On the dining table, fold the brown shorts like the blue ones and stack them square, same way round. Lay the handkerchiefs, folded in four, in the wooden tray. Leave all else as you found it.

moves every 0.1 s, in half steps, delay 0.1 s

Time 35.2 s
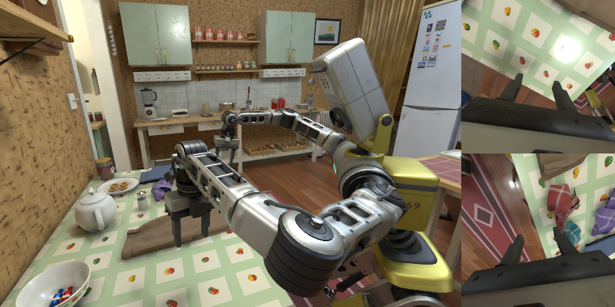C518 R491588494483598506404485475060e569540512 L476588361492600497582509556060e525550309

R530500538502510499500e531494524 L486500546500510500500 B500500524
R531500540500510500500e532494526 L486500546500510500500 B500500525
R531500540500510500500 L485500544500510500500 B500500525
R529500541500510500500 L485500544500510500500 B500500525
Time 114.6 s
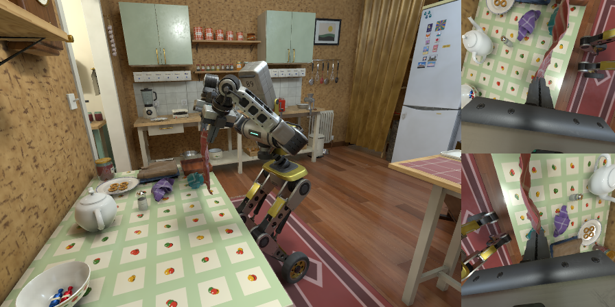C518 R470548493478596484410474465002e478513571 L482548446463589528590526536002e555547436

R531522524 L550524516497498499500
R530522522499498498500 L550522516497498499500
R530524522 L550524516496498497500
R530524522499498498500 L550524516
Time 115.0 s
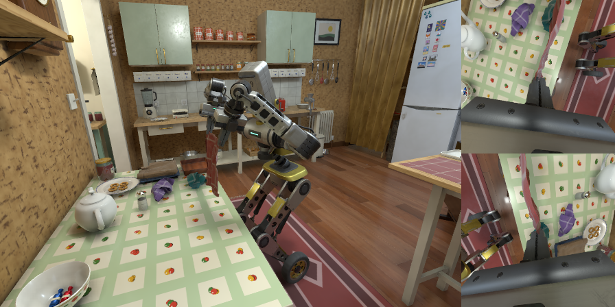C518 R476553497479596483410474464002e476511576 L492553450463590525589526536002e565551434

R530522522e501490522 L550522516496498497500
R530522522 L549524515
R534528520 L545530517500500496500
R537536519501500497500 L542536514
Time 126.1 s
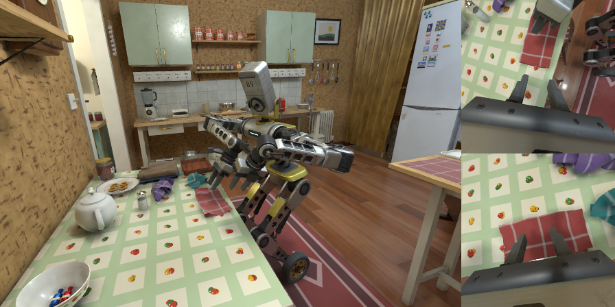C518 R476607471446582482467500594048e476549545 L505593438454584530587534536040e598567436

hold
hold
hold
R496518500
R490536499
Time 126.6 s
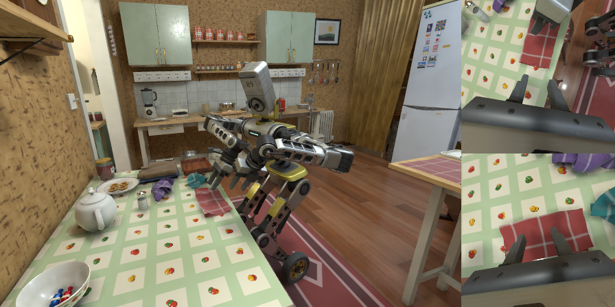C518 R476607471446582482468500595051e476549545 L505593438454584530587534536040e598567436

R488544499
R490540499
R490540499
R490540499
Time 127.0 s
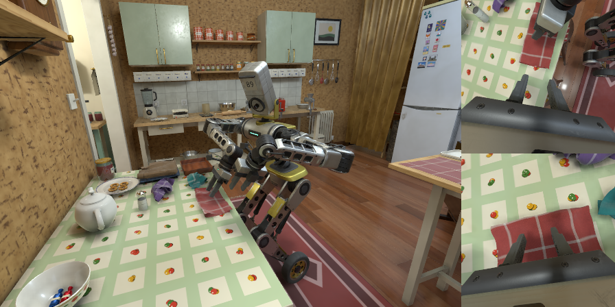C518 R474616471446582482468500595051e475554545 L505593438454584530587534536040e598567436

R493532499
R497524499
R500518500
R502516499
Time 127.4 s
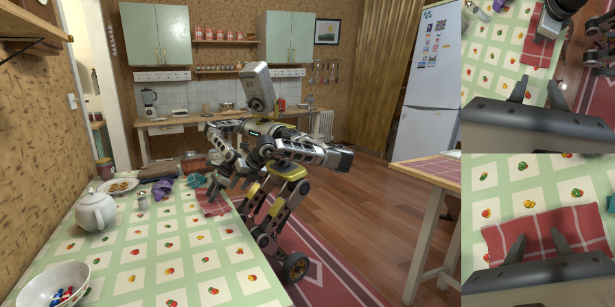C518 R473623471446582482468500595051e475557544 L505593438454584530587534536040e598567436

R500510500
Re502496499
R501502502500500500490
hold
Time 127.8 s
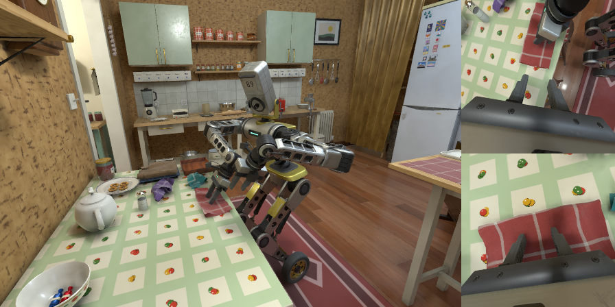C518 R473624471446582481467500595051e475558544 L505593438454584530587534536040e598566436

R500502500
hold
R500502500500500500493 L499500498
hold
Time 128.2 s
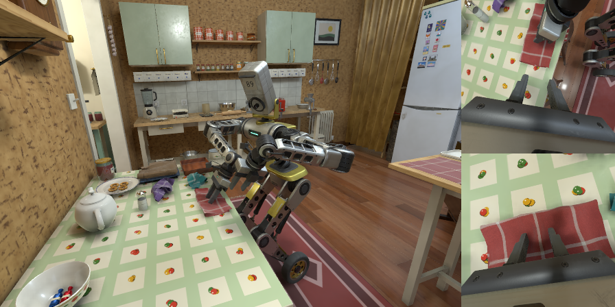C518 R473624471445582481467500595034e475558544 L505593438454584530587534536040e598566436

R500502500501500497497
hold
R500502500500500500500
hold
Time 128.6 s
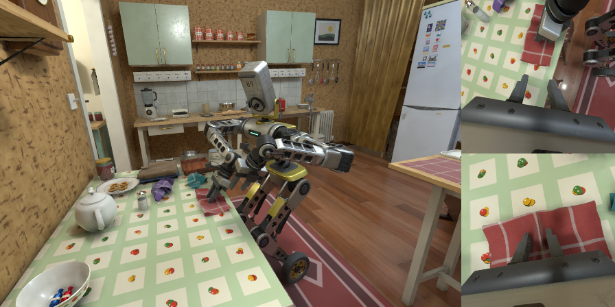C518 R473624471446582481467500595031e475558544 L505593438454584530587534536040e598566436

R500502500500500500494
hold
hold
hold
R500502500500500500492
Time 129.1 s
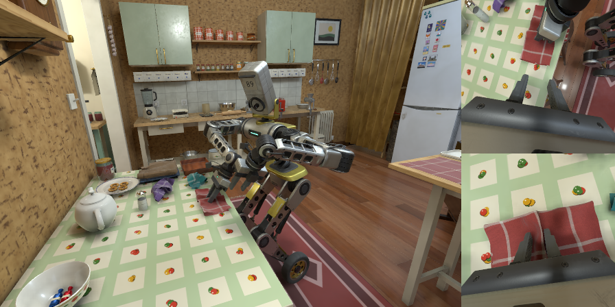C518 R473624471446582481467500595025e475558544 L505593438454584530587534536040e598566436

hold
hold
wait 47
R500502500502500499492
hold
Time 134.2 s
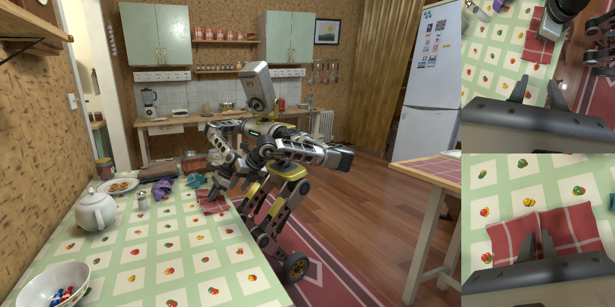C518 R473624471445582481467500595017e475558544 L505593438454584530587534536040e598566436

hold
hold
R501502502499500498495
hold
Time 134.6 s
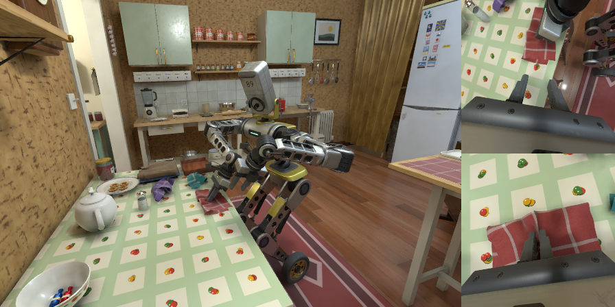C518 R473624470445582482467500595008e475558544 L505593438454584530587534536040e598566436

R498504501
hold
hold
R498504501500500500490
hold
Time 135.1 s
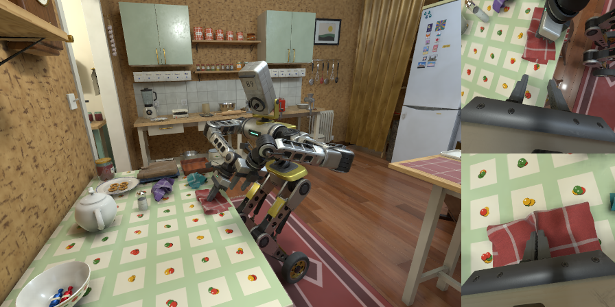C518 R473624471446582481467500594003e475558544 L505593438454584530587534536040e598566436

hold
R500490500
R500478500
R498468501
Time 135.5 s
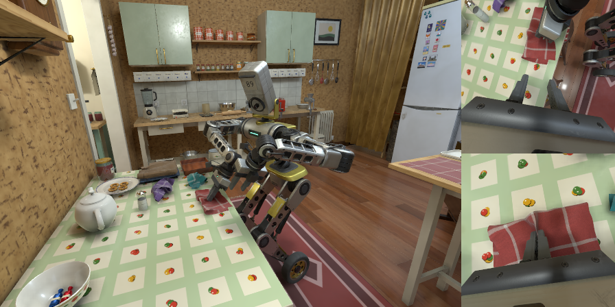C518 R473622471446582481467500594003e475557544 L505593438454584530587534536040e598566436

R498468501
R500468500
R500466500
R499462503
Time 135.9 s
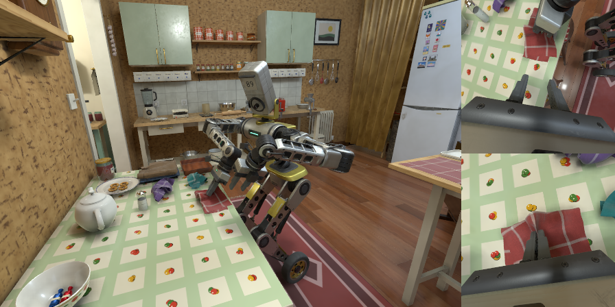C518 R473616471446582481467500594002e474554545 L505593438454584530587534536040e598566436

R497456506
R498452508
R498450508
R497452506
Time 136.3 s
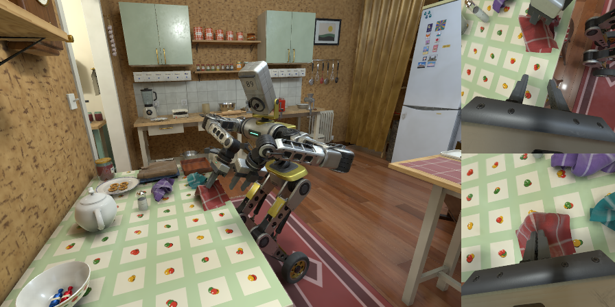C518 R472606472446582481467500594002e474549547 L505593438454584530587534536040e598566436

R497452506
R498452508
R498452508
R498452508
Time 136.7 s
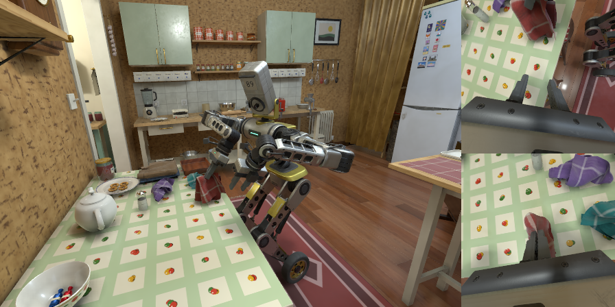C518 R472596474446582481467500594002e473543549 L505593438454584530587534536040e598566436

R498454505
R499472503
R498490501
hold
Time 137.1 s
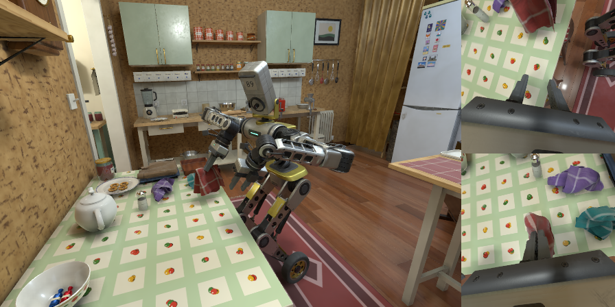C518 R471588475446582481467500594002e473539551 L505593438454584530587534536040e598566436

hold
hold
hold
hold
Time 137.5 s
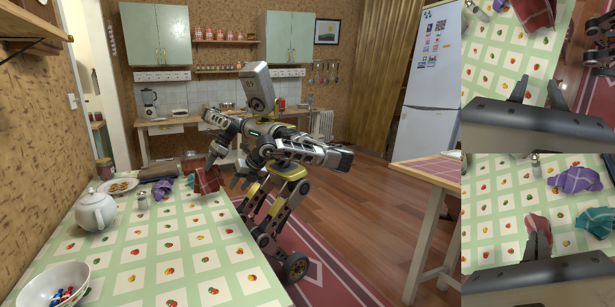C518 R471588475446582481467500594002e473539551 L505593438454584530587534536040e598566436

hold
hold
hold
hold
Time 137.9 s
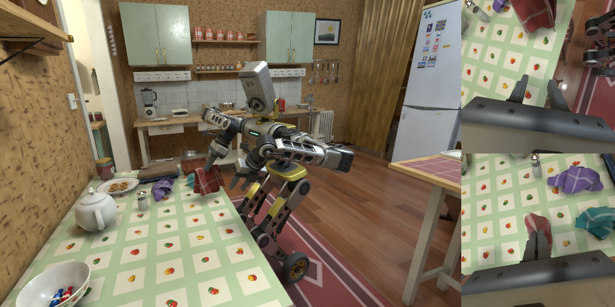C518 R471588475446582481467500594002e473539551 L505593438454584530587534536040e598566436

hold
hold
hold
hold
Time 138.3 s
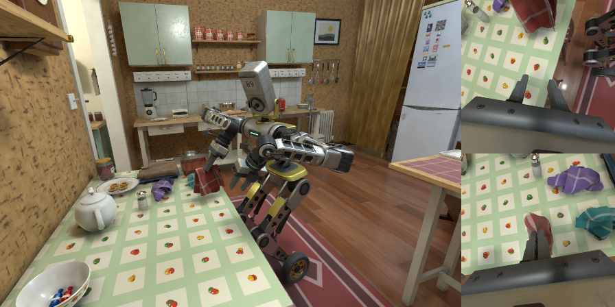C518 R471588475446582481467500594002e473539551 L505593438454584530587534536040e598566436

R498498505
R490492528499500498500
R481484553496500497500
R476480565495500496500
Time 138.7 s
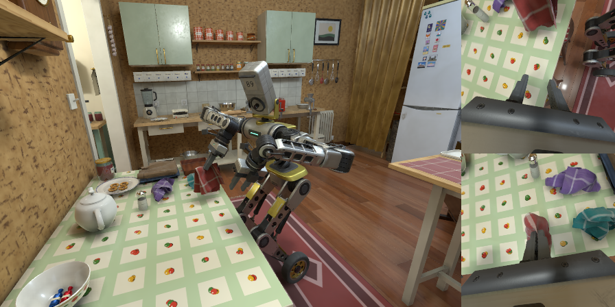C518 R470587479446582480467501594002e471538553 L505593438454584530587534536040e598566436

R476478565495498496500
R476480565495500496500
R475480568495500496500
R476480565497500495500
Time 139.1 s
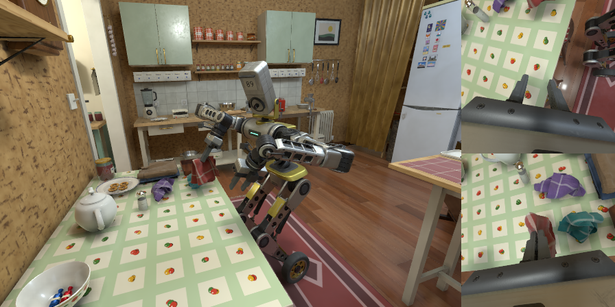C518 R465583493449583477467506594002e461535568 L505593438454584530587534536040e598566436

R476480565495500496500
R479490566493500495500e473494580
R480500568488500495500e473504585
R480506568486500496500
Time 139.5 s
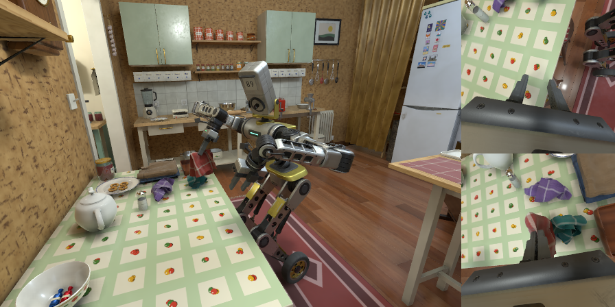C518 R461580507452583472466512593002e455534584 L505593438454584530587534536040e598566436

R479508566486500496500
R479508566486500494500
R479506566486500494500
R480504568486500494500
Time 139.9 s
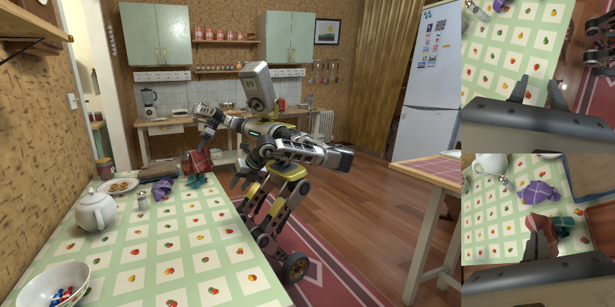C518 R457581522454581463467523591002e450538604 L505593438454584530587534536040e598566436

R481506565486500496500
R482514555486500496500
R485520544488500495500
R487524539488500495500
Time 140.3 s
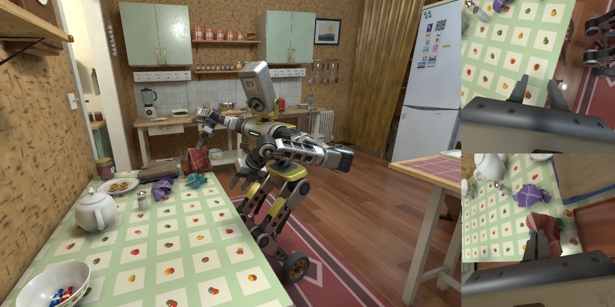C518 R453583534457578454468534588002e451546625 L505593438454584530587534536040e598566436

R487524539488502495500e522530570
R487524539486502496500e528530573
R486522537486500496500
R487524539486500496500
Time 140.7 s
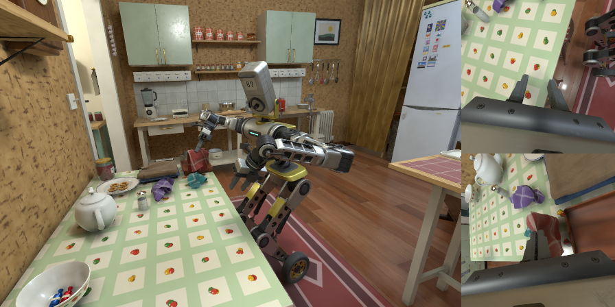C518 R450588543459574447469543585002e456553640 L505593438454584530587534536040e598566436

R487524539486500496500
R486524537488500495500
R486526537488500495500
R486528537488500495500
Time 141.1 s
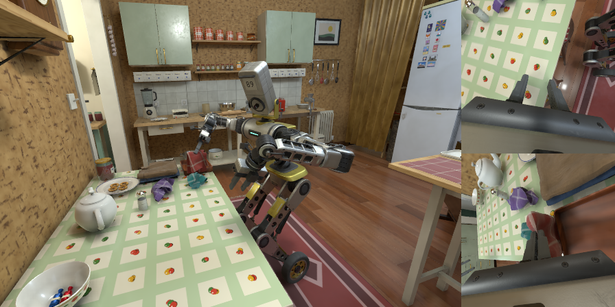C518 R448593551461570440471552580002e465560654 L505593438454584530587534536040e598566436

R486528537488500495500
R488526536489500497500
R488526536489500497500
R488526536492500498500
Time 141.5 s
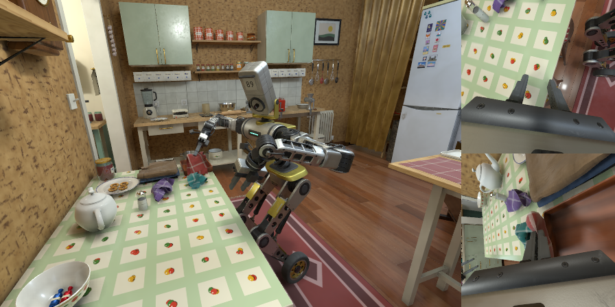C518 R445599559463566435472559576002e477565665 L505593438454584530587534536040e598566436

R486526537495500498500
R486526537
R486526537497500499500
R486526537496500497500
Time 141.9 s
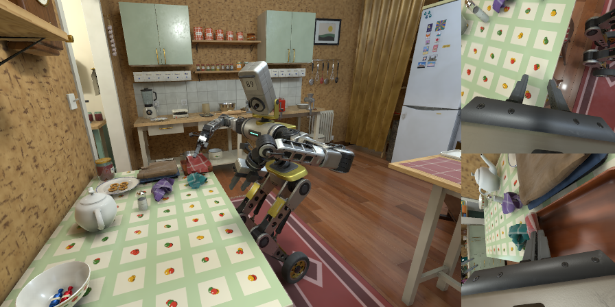C518 R442605567464564432473562573002e487566671 L505593438454584530587534536040e598566436

R486526537496500497500
R486526537
R486528537e531502511
R487526539e527504508
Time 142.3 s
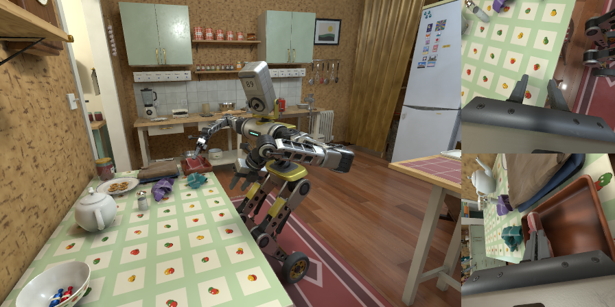C518 R439610575465563431473564572002e495566674 L505593438454584530587534536040e598566436

R486526537e525504509
R488522532
R491520525
R492518523
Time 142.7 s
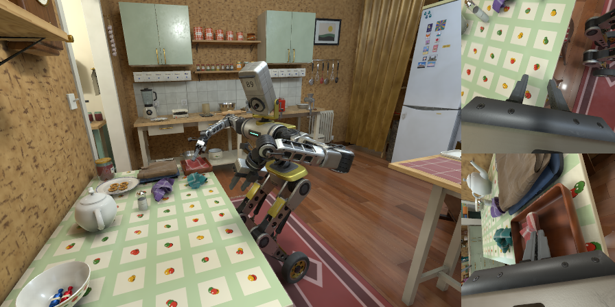C518 R437616582465563431473564572002e500567675 L505593438454584530587534536040e598567436

R491516521
R494510514
hold
hold
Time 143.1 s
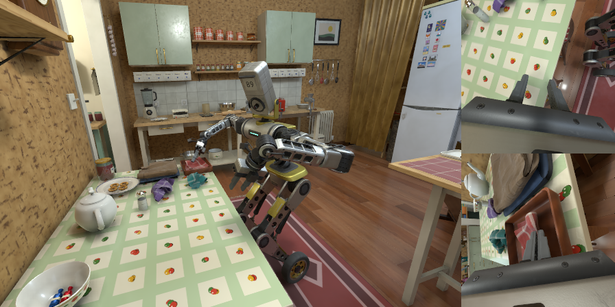C518 R436618586465563431473564572002e502567676 L505593438454584530587534536040e598567436

hold
R498506501
R496512502
hold
hold
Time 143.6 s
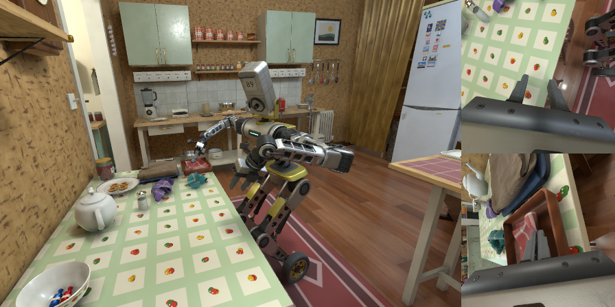C518 R435620586465563431473564572002e501567676 L505593438454584530587534536040e598567436

hold
R504498498500500500510
R504496495500500500518
R503494494
R501494493
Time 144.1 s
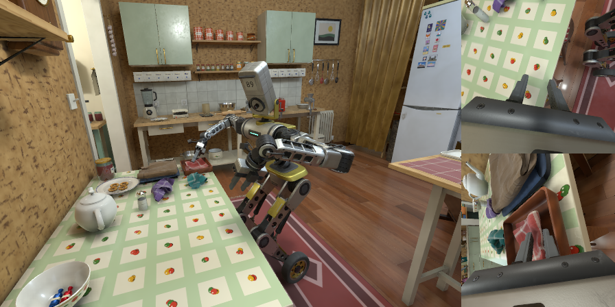C518 R436619586465563431473564572020e501567676 L505593438454584530587534536040e598567436

R500496496
R502496499
R506490511
R510482519
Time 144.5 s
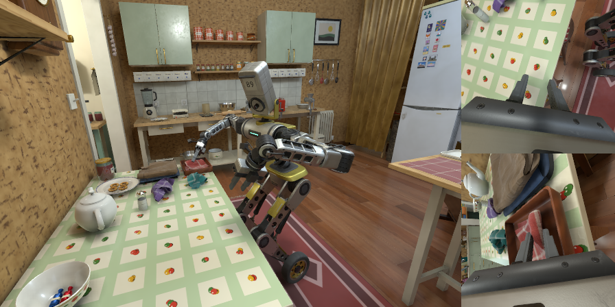C518 R436619585465563431473564572020e501567676 L505593438454584530587534536040e598567436

R512478523
R512478523
R512478526
R511476521501500502506
